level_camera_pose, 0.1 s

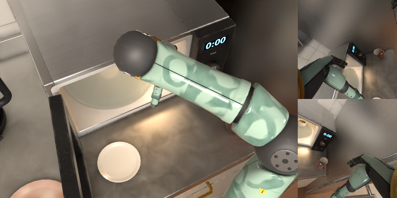R 300 484 287, 0 100 0, 31 0 95, 81, tips 13 -10 103, 18 89 104, 3 90 105. L 27 482 355, 0 100 0, -31 0 -95, 81, tips 13 10 103, 18 -89 104, 3 -89 105. Camera 823, 0 84 55, 100 0 0
R575621322500600500531500595081t500500500i500500500m500500500 L507620339500600500469500405081t500500500i500500500m500500500

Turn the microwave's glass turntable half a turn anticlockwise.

hold
